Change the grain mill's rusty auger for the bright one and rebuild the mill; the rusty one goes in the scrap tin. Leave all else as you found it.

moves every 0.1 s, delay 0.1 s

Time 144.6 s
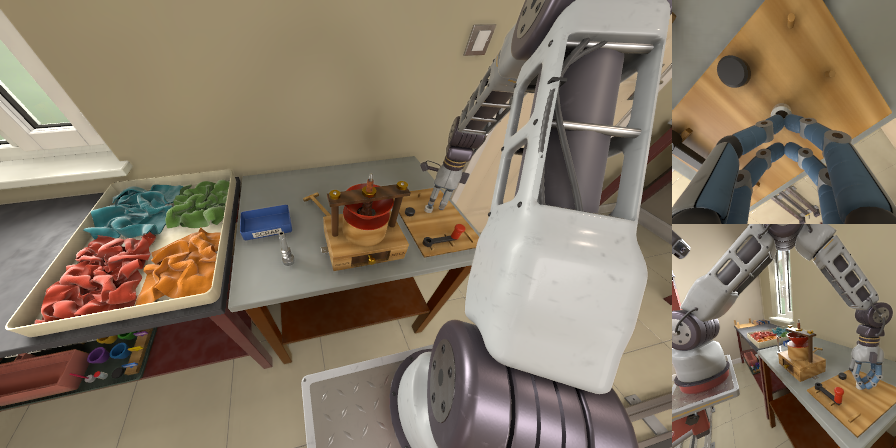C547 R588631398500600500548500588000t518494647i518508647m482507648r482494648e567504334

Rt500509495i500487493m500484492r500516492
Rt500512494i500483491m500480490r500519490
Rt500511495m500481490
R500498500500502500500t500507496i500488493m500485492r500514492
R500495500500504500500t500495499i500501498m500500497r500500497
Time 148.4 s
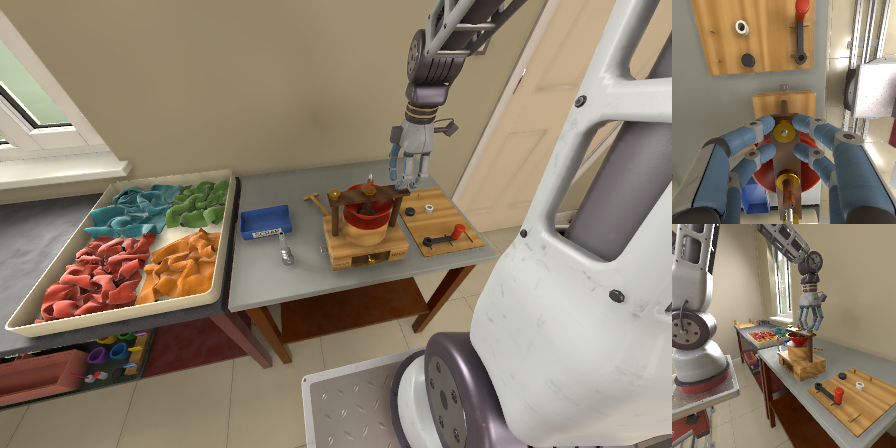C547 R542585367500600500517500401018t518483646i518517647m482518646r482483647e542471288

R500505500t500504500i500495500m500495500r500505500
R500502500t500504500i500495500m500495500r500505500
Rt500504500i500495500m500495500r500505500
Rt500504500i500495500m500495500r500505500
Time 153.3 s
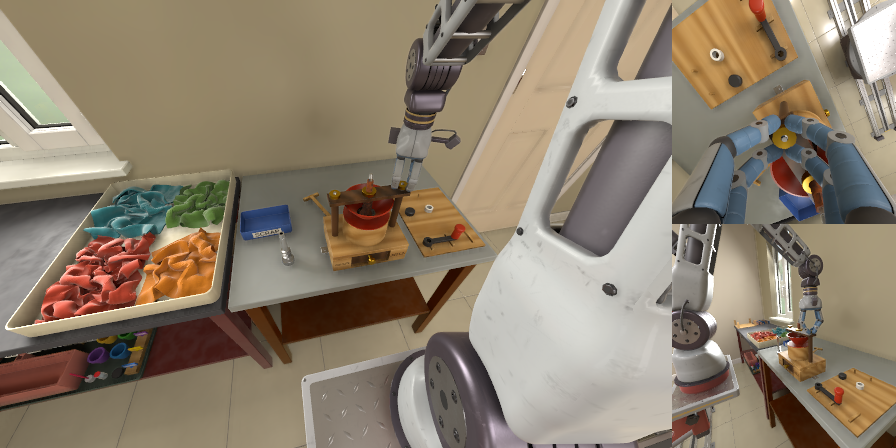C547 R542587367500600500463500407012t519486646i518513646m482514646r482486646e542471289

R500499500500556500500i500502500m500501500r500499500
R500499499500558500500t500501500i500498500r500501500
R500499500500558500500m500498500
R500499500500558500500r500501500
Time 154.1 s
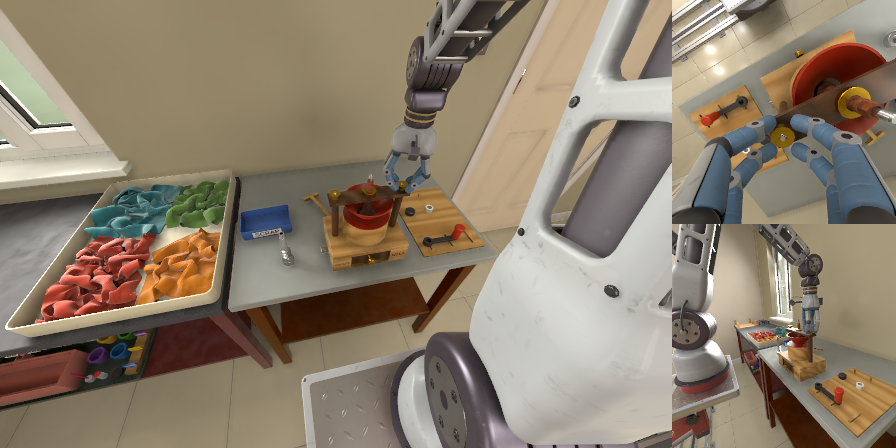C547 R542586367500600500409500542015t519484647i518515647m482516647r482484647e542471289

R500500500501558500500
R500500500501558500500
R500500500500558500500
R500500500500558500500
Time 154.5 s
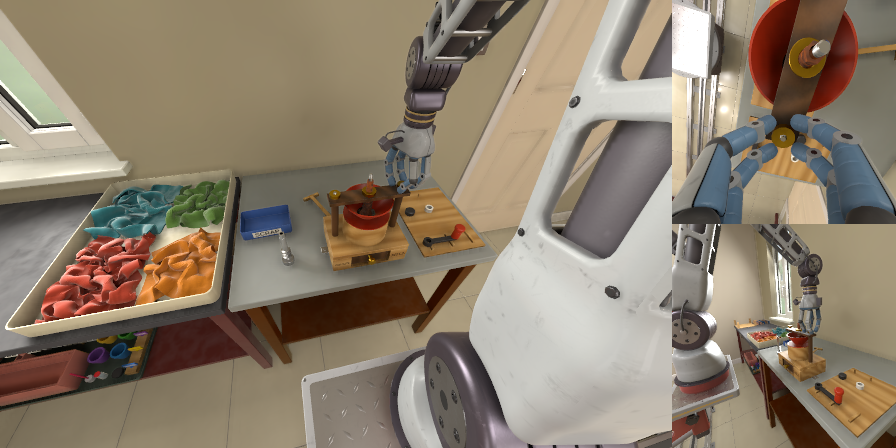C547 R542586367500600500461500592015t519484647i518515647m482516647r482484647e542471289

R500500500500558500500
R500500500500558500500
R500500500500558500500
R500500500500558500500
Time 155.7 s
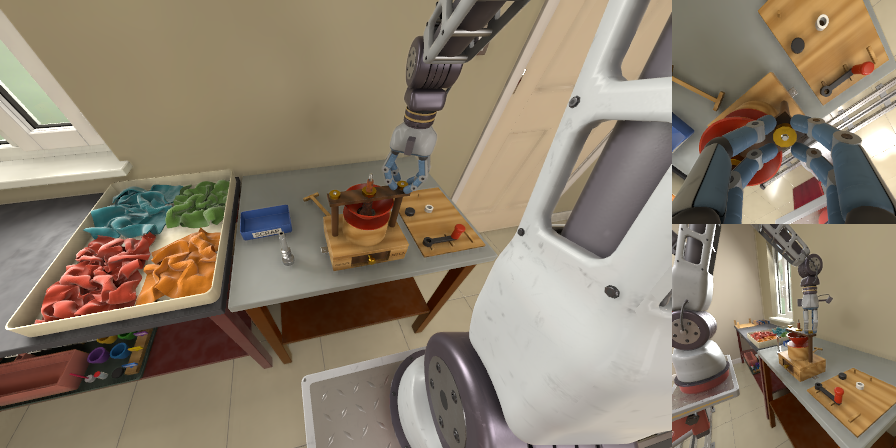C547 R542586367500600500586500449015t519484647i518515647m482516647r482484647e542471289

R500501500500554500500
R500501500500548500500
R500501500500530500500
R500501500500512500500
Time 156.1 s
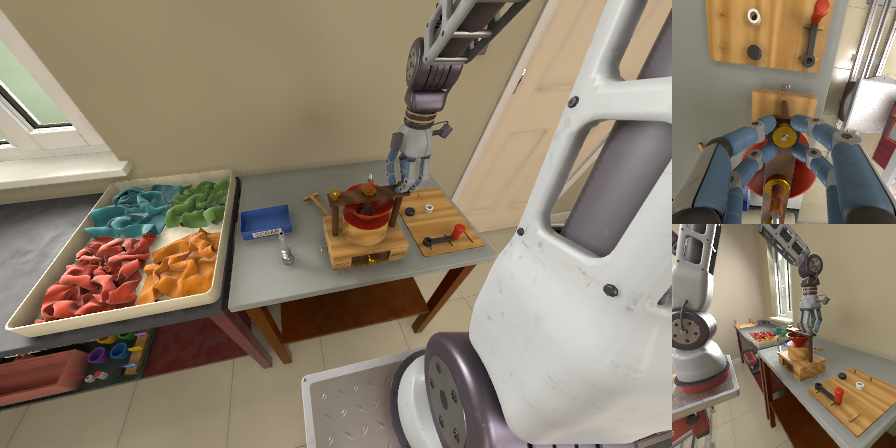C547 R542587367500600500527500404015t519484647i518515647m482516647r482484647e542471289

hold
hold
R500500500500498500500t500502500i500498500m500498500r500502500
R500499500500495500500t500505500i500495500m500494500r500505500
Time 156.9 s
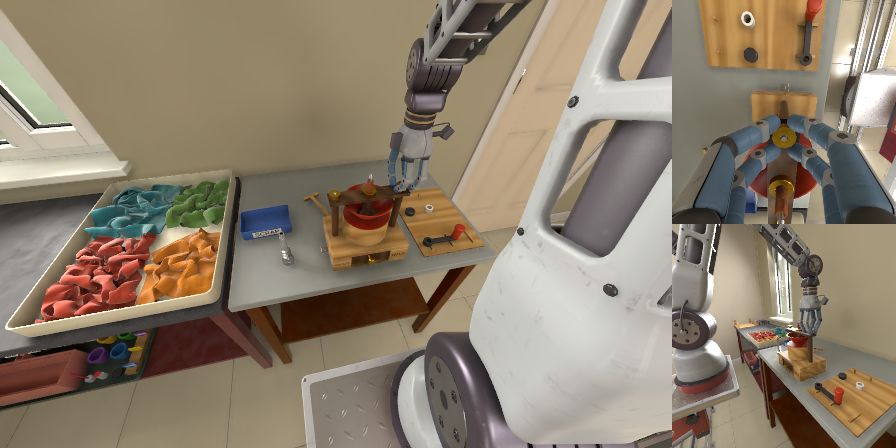C547 R542587367500600500537500407005t519490647i518511647m482509647r482490647e542471289

R500500500500444500500t500500499i500501500r500506500
R500500500500442500500t500505497i500491496m500492496r500508496
R500500500500442500500t500509495i500483493m500485492r500515492
R500500500500442500500t500514494i500478490m500480488r500520488
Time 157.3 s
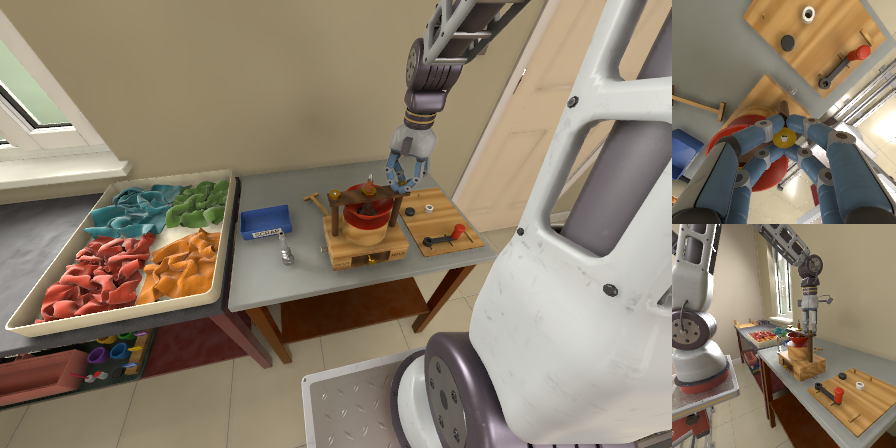C547 R542587367500600500588500452000t519493646i518510646m482506647r482493647e542471289

R500499500500442500500
R500499500500442500500t499511495m500481490r500519490
R500499500500442500500
R499499500500442500500
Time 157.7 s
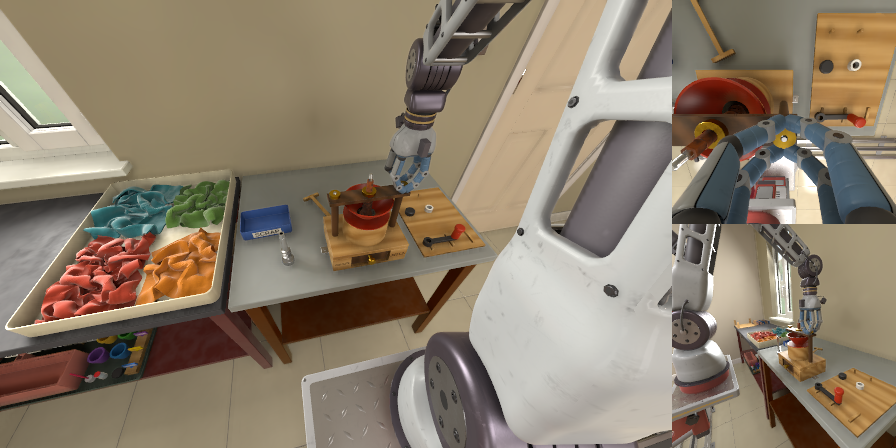C547 R542587367500600500590500543000t519496645i518507646m482504646r482494646e542471289

R499499500499442500500
R500499500499442500500
R500500501500442500500
R500499500500442501500
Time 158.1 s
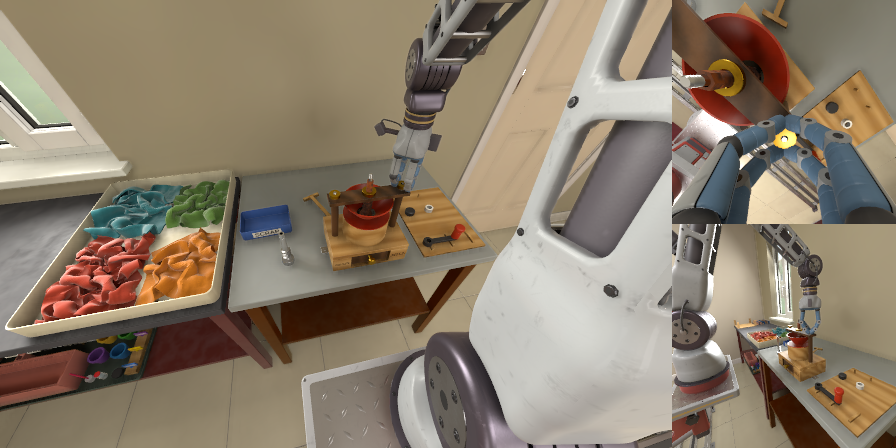C547 R542587367500600500539500592000t519496645i518507646m482505646r482494646e542471289

R499499500500442500500
R499500500500442500500
R499499500500442500500
R500499500499442500500
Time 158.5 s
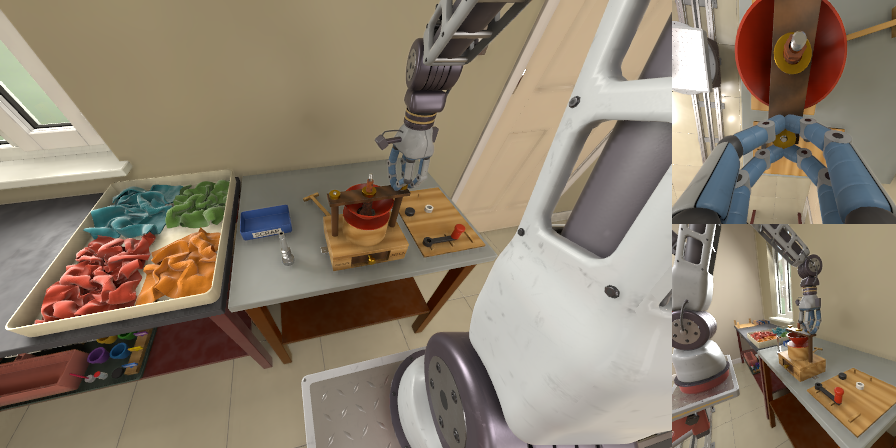C547 R542587367500600501449499586000t519496645i518507646m482504646r482494646e542471289

R500500500499442500500
R499500500500442500500
R499499500500442500500
R500499500500442500500
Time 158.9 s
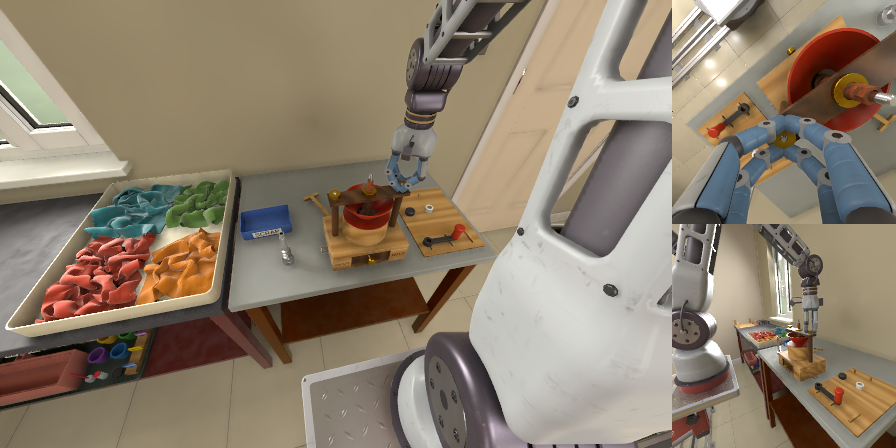C547 R542587367500600500402500520000t519498645i518504645m482504646r482493646e542471289

R500499500500442500500
R500499500500442500500
R500499500500442500500
R500499501500442500500
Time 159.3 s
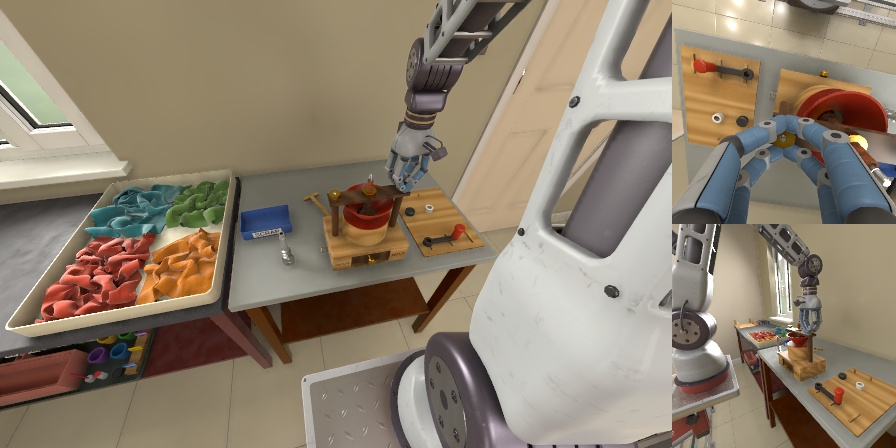C547 R542587367500600500414500450000t519498645i518504645m482504646r482493646e542471289

R500499501500445500500
R500499501500452500500
R499500501500470500500
hold
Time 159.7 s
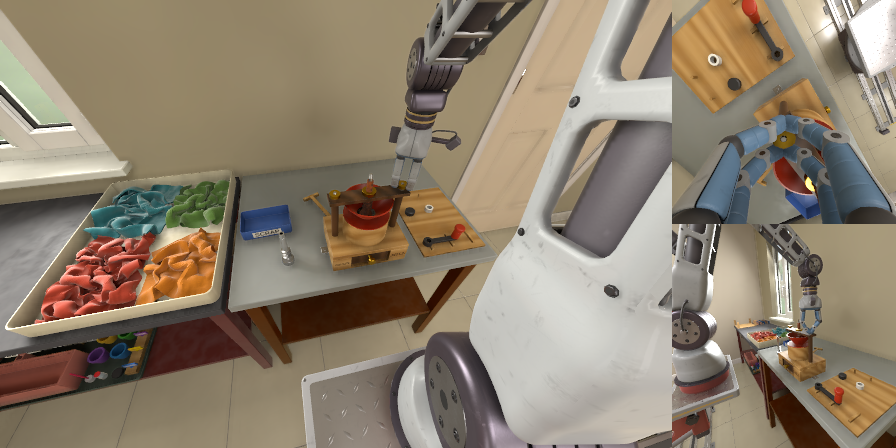C547 R542587367500600500479500402000t519498645i518505645m482504646r482494646e542471289

R500499500500498500500t499507496i500486493m500487493r500515492
Rt499509496i500484492m500485492r500517491
Rt499509495i500483491m500484491r500518490
Rt499507496i500486493m500487493r500515492
R499499500500502500500t499502498i500492496m500493496r500509495
R499499500500505500500t499493501i500502499m500505500r500498499
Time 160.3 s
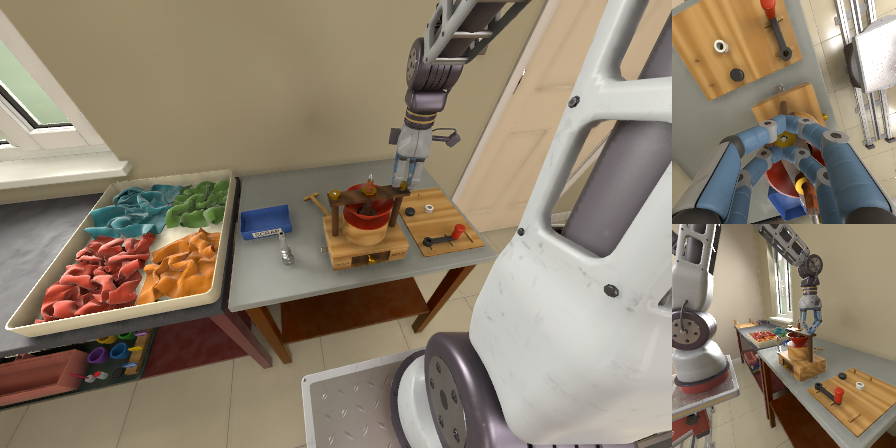C547 R542587367500600500484500401000t519498644i518504645m482501645r482495646e542471289

R500499500500511500500t499487502i500510501m500513501r500490501
R500499501500519500500t499487502i500512502m500514502r500489501
R500499500500534500500t500489502i500512502m500513502r500489502
R500500500500549500500t500496501i500506501m500506501r500495501
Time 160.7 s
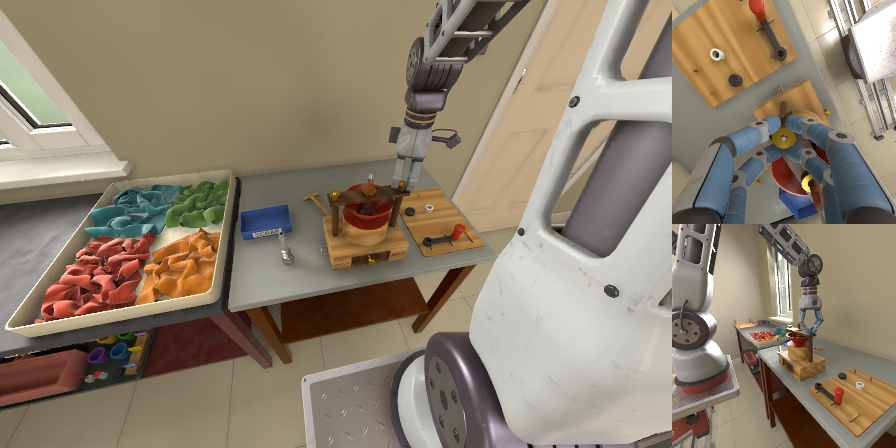C547 R542586367500600500469500405009t518487646i518511646m482511646r482488646e542471289

R500499500500556500500t501500500i500501500m500501500r500499500
R500499500500558500500t500502500
R500499500500558500500
R500500500500558500500
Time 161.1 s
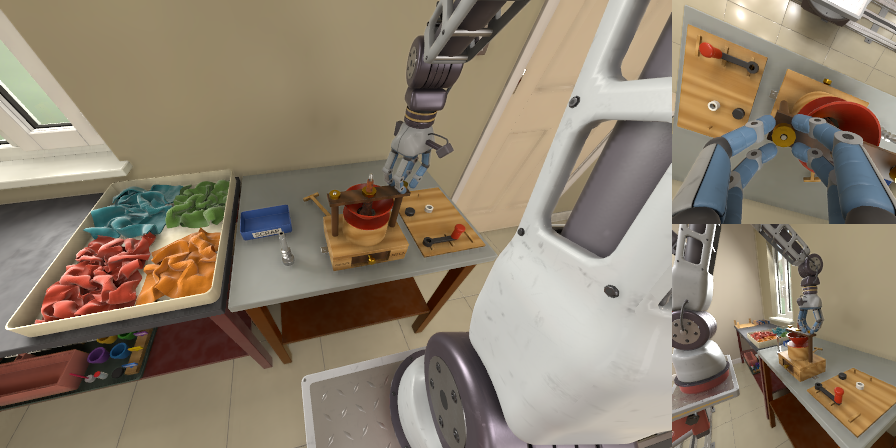C547 R542586367500600500408500462016t519484647i518516647m482516647r482484647e542471289

R500500500500558500500
R500500499500558500500
R500500500500558500500
R500500500500558500500
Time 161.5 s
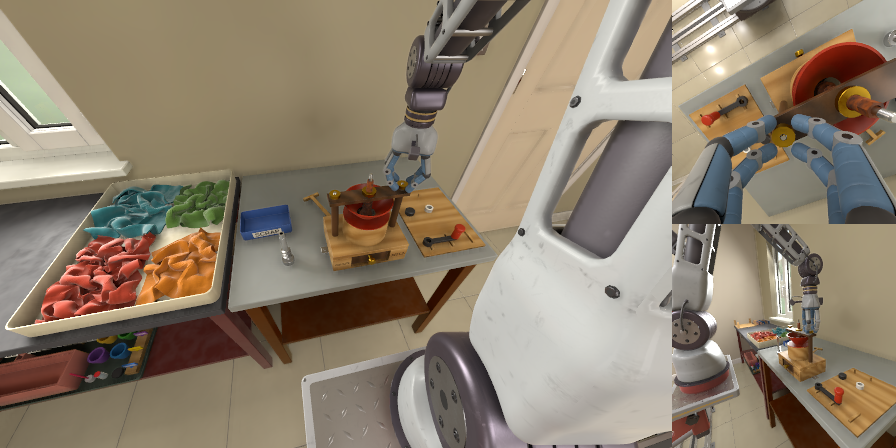C547 R542586367500600500406500533016t518485647i518516647m482516647r482484647e542471289

R500500500500558500500
R500500500500558500500
R500500500500558500500
R500500500500558500500
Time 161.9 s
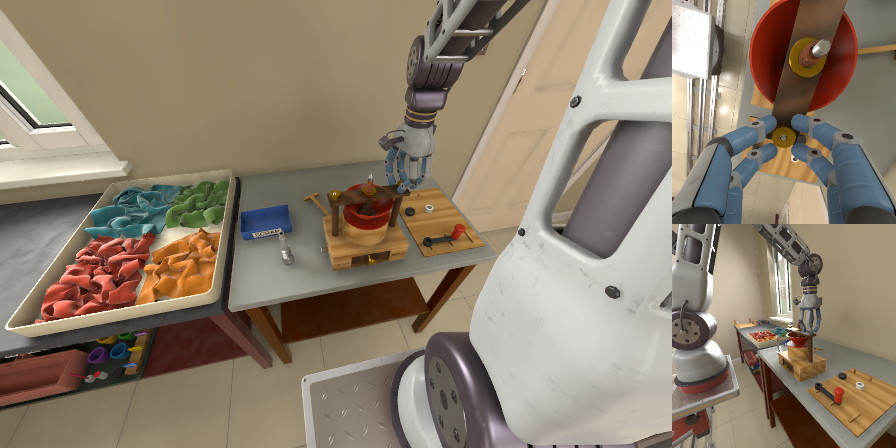C547 R542586367500600500471500596016t518485647i518516647m482516647r482484647e542471289

R500500500500558500500
R500500500500557499500
R500500500500557499500
R500500500500558500500
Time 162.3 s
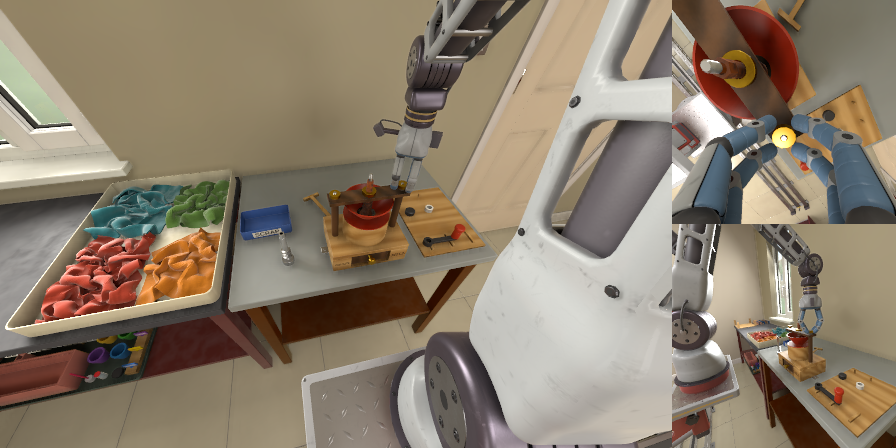C547 R542586367500600500542500591016t518485647i518516647m482516647r482484647e542471289

R500500500501558500500
R500500500500558500500
R500500500500558500500
R500500500500558500500
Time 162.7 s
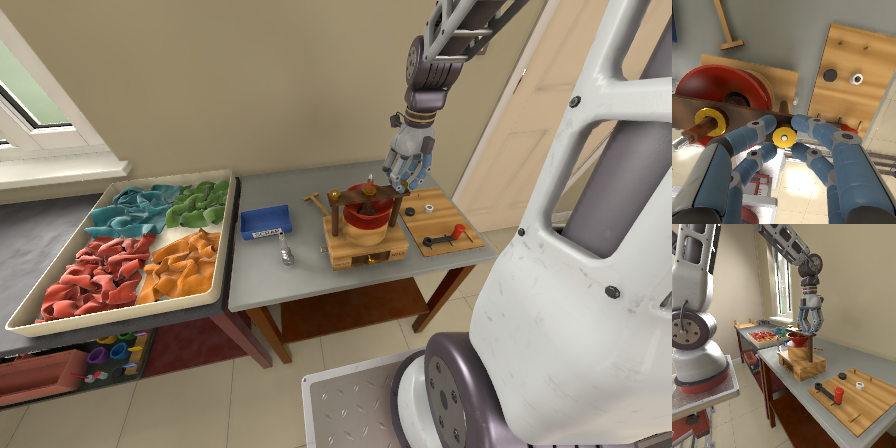C547 R542586367500600500595500530016t518485647i518516647m482516647r482484647e542471289

R500500499500558499500
R500501500500558500500
R500501500500558500500
R500501500500557500500
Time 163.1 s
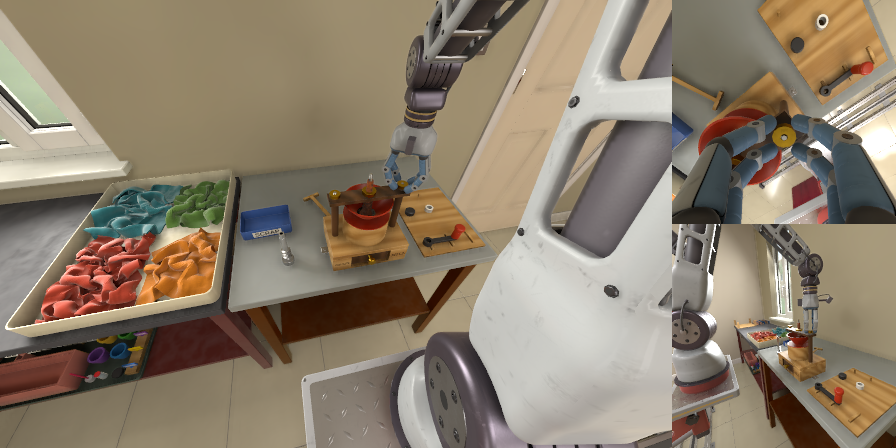C547 R542586367500600500586500450016t518485647i518516647m482516647r482484647e542471289

R500501500500554499500
R500501500500548499500
R500500500500530500500
R500500500500512500500
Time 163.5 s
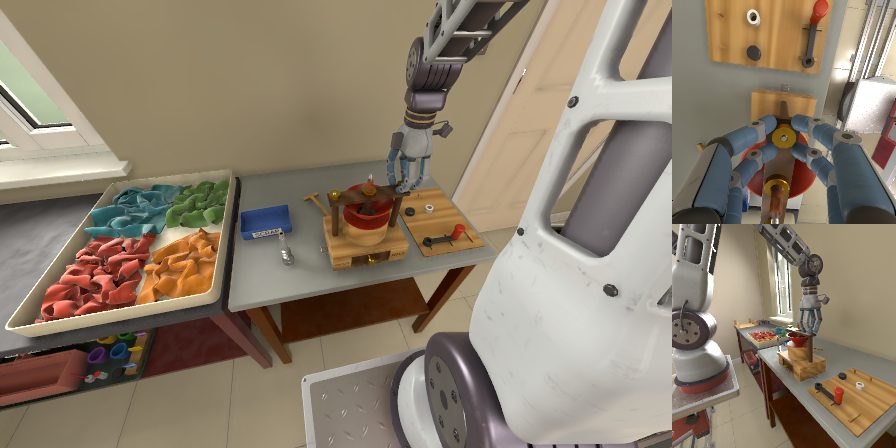C547 R542587367500600500527500404016t518485647i518516647m482516647r482484647e542471289

hold
hold
R500500500500498500500t500502500i500498500m500498500r500502500
R500500500500495500500t500506500i500495500m500495500r500505500
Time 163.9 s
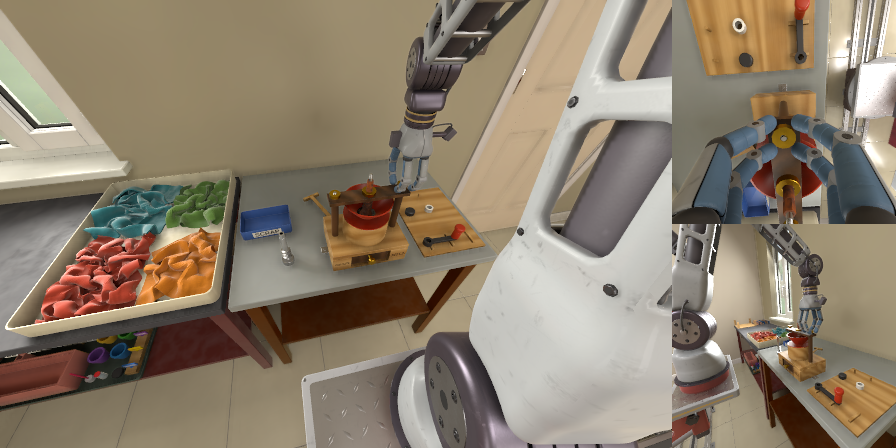C547 R542587367500600500517500401016t518485647i518516647m482516647r482484647e542471289

R500500500500489500500i500495500
R500500500500481500500t500506500i500495500m500495500r500505500
R500500500500466500500t500506500i500495500m500495500r500505500
R500500500500451500500t500505500i500495500m500495500r500505500
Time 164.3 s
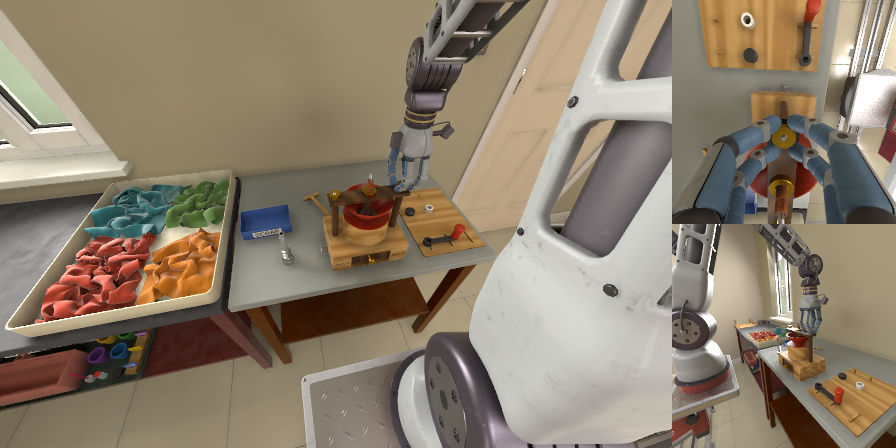C547 R542587367500600500537500407004t518491647i518511647m482511647r482489647e542471289

R500500500500444500500t500499500i500494500m500495500r500505500
R500500500500442501500t500503499i500496499m500497499r500503499
R500500500500442501500t500508496i500489495m500490495r500510495
R499500500500442500500t500514493i500483490m500484491r500517490
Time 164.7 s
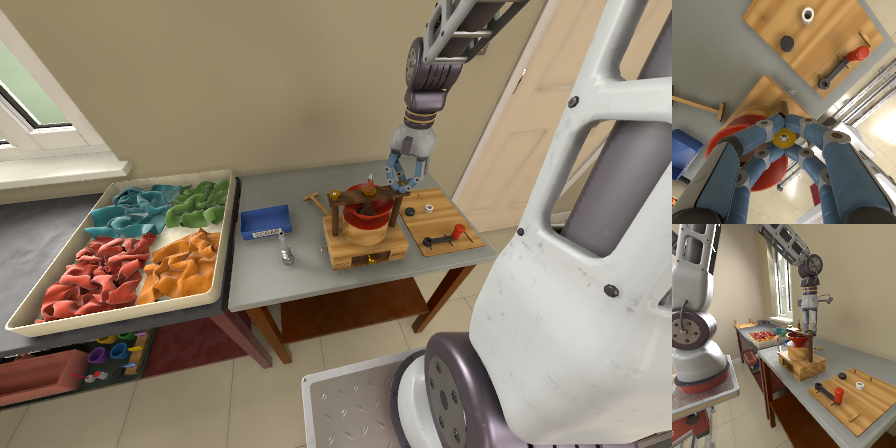C547 R542587367500600500588500452000t519493647i518508648m482507647r482492647e542471289

R499500500500442500500t500514493i500480489m500482490r500519490
R500499500500442500500
R500499500500442500500
R500499500500442500500
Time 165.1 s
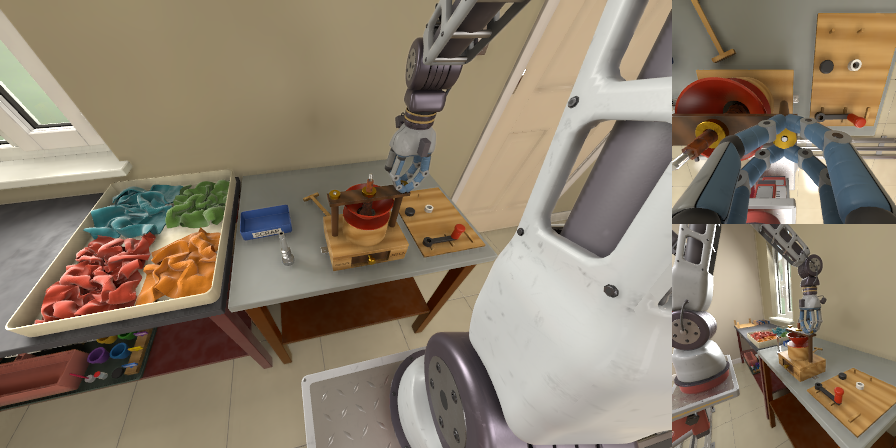C547 R542587367500600500590500543000t519497646i518507647m482505645r482494646e542471289

R500499500500442500500
R500499501499442500500
R500499501499442500500
R499499500500442500500
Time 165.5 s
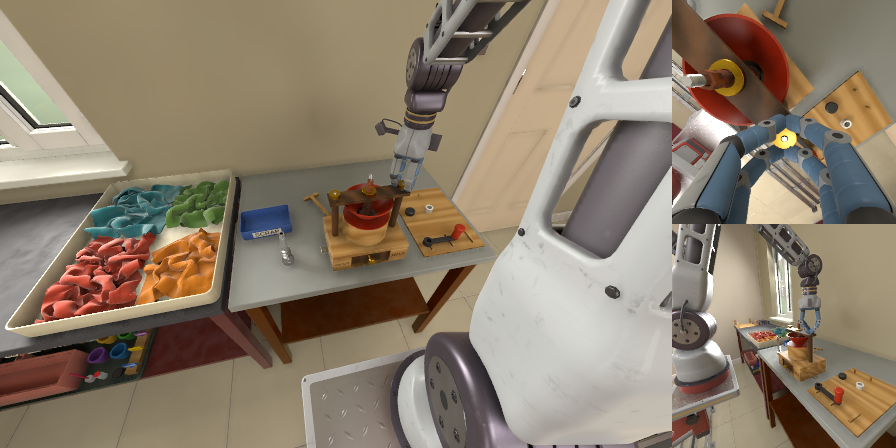C547 R542587367500600500529500596000t519498645i518506646m482505645r482494646e542471289

R499499500500442501500
R500499500500442500500
R500499500500442500500
R500499500500442500500
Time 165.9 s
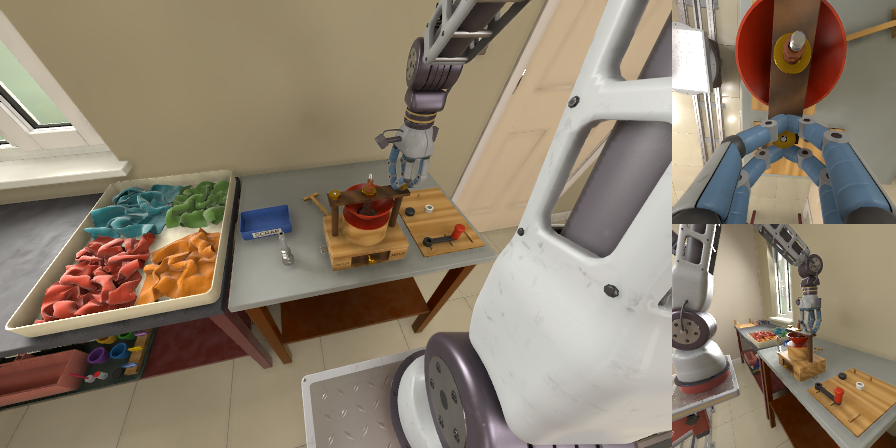C547 R542587367500600500458500591000t520499645i518506646m482505645r482494646e542471289

R500499500499442500500
R500499500499442500500
R499499500500442500500
R500499500500442500500
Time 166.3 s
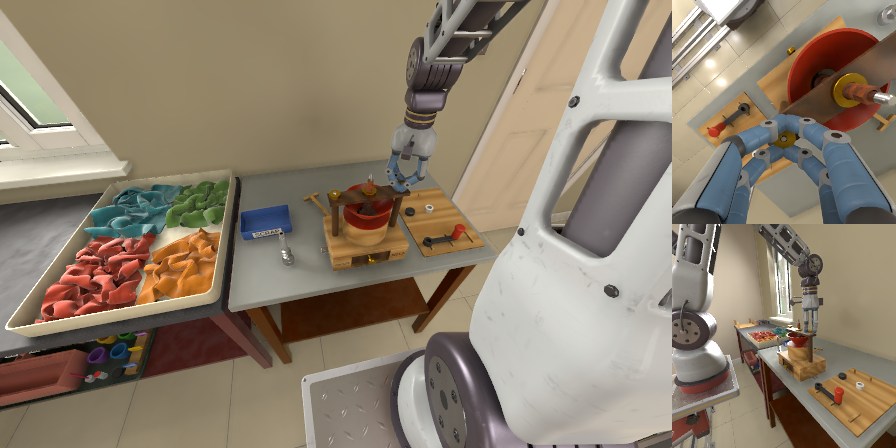C547 R542587367500600500402500520000t520499645i518506646m482505645r482494646e542471289

R500499500500442500500
R500499500500442500500
R500499500500442500500
R500499500500442500500
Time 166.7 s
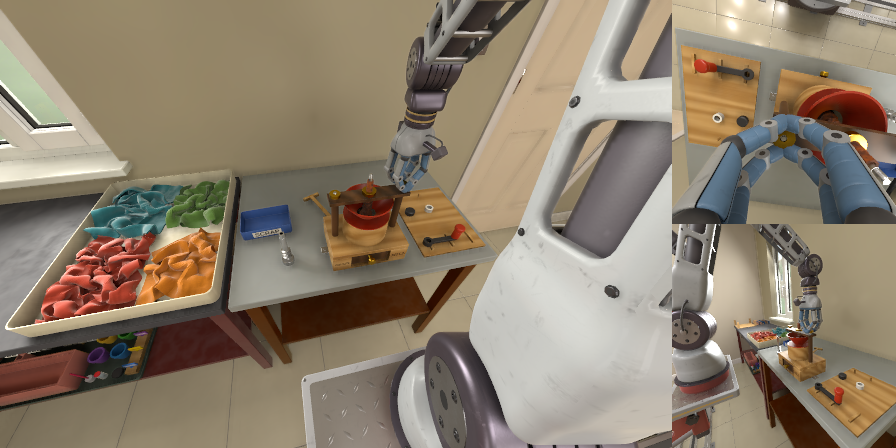C547 R542586367500600500414500449000t520499645i518506646m482505645r482494646e542471289

R500499500499445500500
R500499500500452500500
R500500500500470500500t499508496i500485492m500486493r500515492
Rt499506497i500488494m500489495r500513494
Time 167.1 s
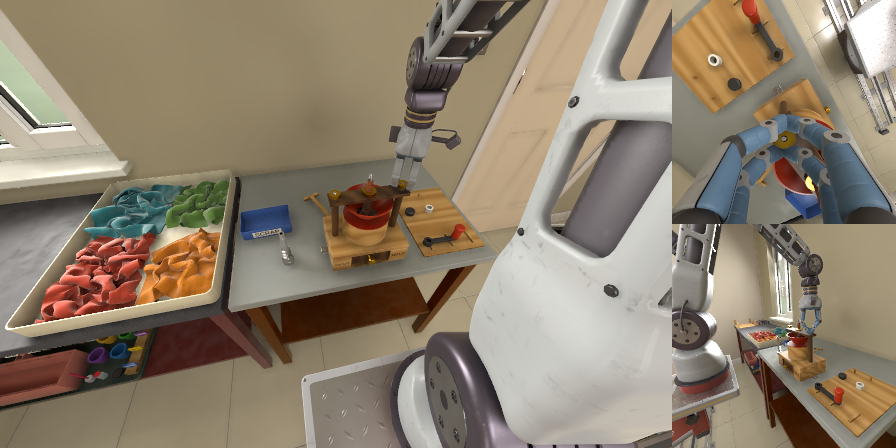C547 R542586367500600500479500402000t520499645i518506646m482505645r482494646e542471289

R500499500500498500500
hold
hold
R499500500500502500500m500489495r500512494
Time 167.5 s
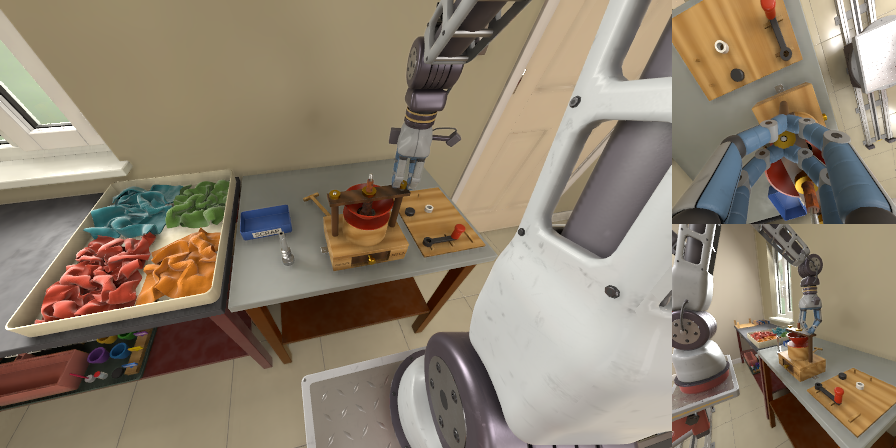C547 R542586367500600500484500401000t519499645i518506646m482505645r482494646e542471289

R499500500500505500500t499501499i500493496m500494497r500508496
R500499500500511500500t499492501i500503499m500503500r500498499
R500499500500519500500t499486502i500510501m500510501r500492501
R500499501500534500500t499486502i500511502r500491501
